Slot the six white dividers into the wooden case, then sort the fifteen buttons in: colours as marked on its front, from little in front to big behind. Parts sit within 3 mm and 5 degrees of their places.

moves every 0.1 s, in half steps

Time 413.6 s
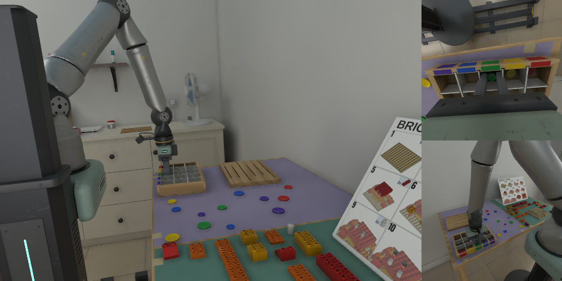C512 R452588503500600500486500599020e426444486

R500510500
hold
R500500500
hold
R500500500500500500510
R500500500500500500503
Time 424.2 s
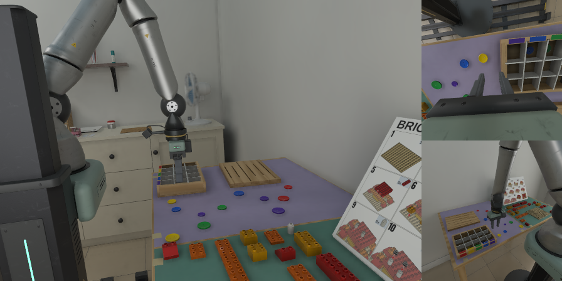C512 R470576464500600500486500599032e438432460

R552502408
R552502408
R550504409
R548510416
R541516428
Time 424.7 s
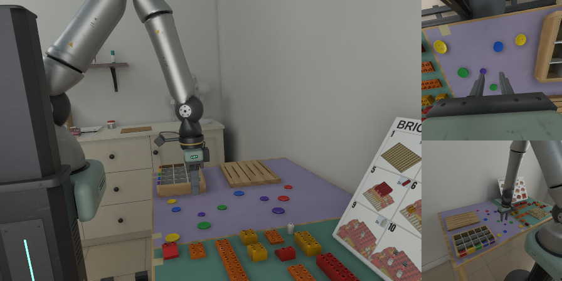C512 R482577442500600500485499599032e450434444

R526522452
R512524478
R503516493
hold
hold
hold
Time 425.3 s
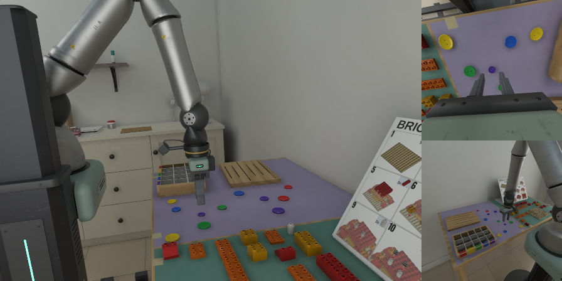C512 R486581435500600500485500599032e456437439

hold
R500512500
R501526502
R501536502
R500538500
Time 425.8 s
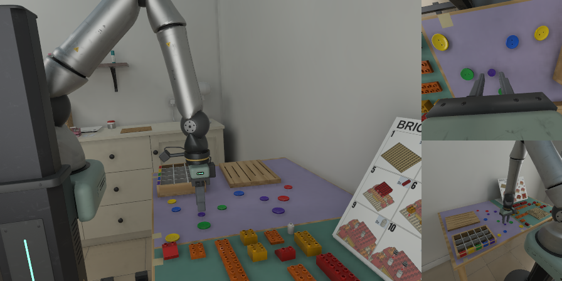C512 R486587435500600500485500599032e460441439

R500534500
R500524500
R500512500
hold
hold
R500500500500500500483
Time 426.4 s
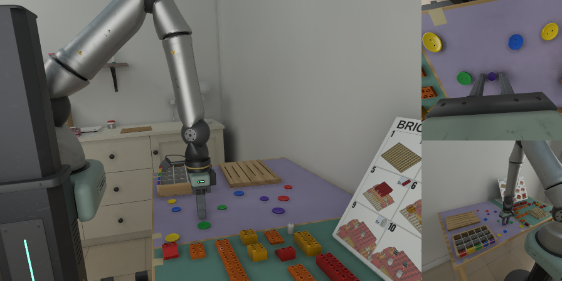C512 R486592435500600500485500599032e465445437

hold
hold
hold
R500498500500500500494
R500484500
R498468501
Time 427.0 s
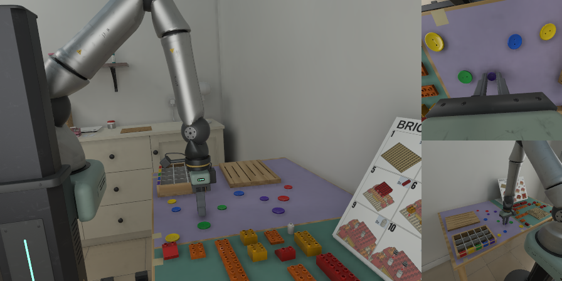C512 R486589435500600500485500599020e464444438

R494446509
R487432520
R470442546
R452466570
R446486581
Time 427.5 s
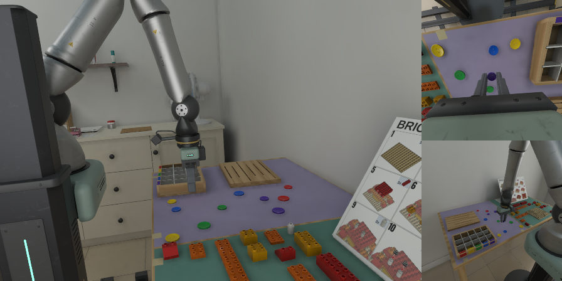C512 R478576447500600500485500599020e448433446

R444496585
R442502586
R442502586
R444502582
R447504580
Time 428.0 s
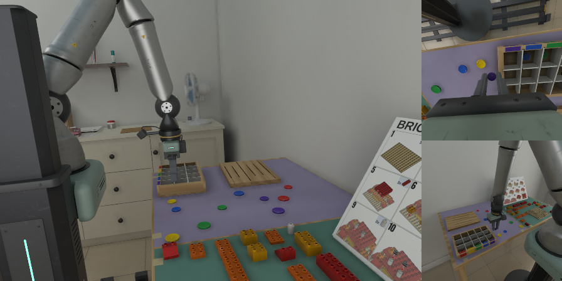C512 R462576470500600500486500599020e436432461

R454512569
R464518555
R479522533
R490524514
R498516504
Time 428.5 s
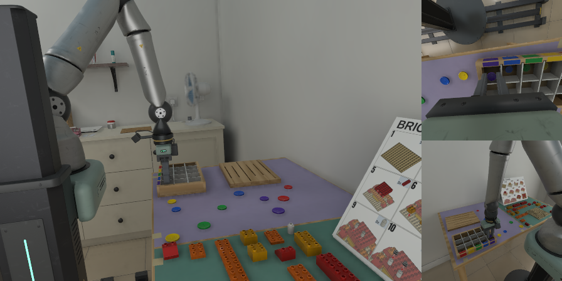C512 R456582480500600500486500599020e433435471

hold
hold
hold
hold
R502502499
R502508499
